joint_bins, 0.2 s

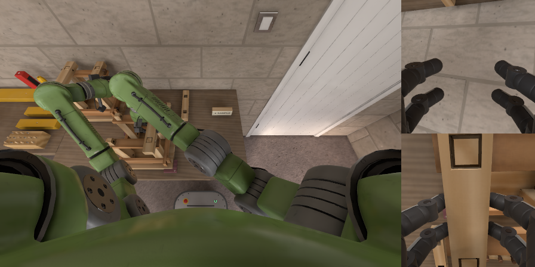R joints -51 21 66 19 49 -134 10, 418 220 247, 0 0 -100, -1 100 0, 37, tips 19 -27 146, 18 26 146, -18 26 146, -18 -27 146. L joints 37 -9 57 78 86 -111 -91, 582 342 348, 76 -38 -53, 36 92 -14, 55, tips 18 36 146, 18 -35 147, -18 -36 146, -18 36 146. Torso joints 795. Base. Head 0 63. Camera 96 3 821, 45 0 -89, 0 -100 0

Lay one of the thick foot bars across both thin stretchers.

128 128 128 128 128 128 127 78 128 126 128 128 130 128 128 130 128 128 126 128 128 128 128 128 128 128 128 112 128 128 128 128 128 128 128 128 128 128 128 128 128 128 128 128 128 128
